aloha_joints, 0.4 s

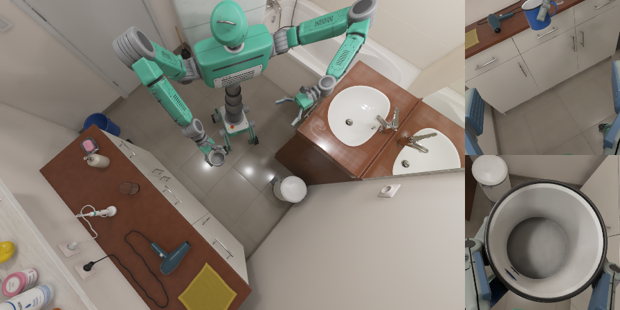R joints 162 18 6 122 8 -4 142, 533 -266 1136, 60 28 -75, 41 -91 -1, 82. L joints 145 49 42 119 15 -27 90, 453 108 1241, 17 -92 -35, -99 -16 -6, 116. Torso joints 352. Base. Camera 731 -233 1994, -21 5 -98, 32 95 -2
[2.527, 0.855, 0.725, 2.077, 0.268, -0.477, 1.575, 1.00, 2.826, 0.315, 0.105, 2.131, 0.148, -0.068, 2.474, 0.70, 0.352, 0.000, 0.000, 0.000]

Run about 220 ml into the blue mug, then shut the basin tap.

[2.535, 0.883, 0.709, 2.079, 0.257, -0.497, 1.570, 1.00, 2.830, 0.281, 0.118, 2.134, 0.161, -0.066, 2.490, 0.62, 0.352, 0.009, 0.064, 0.063]
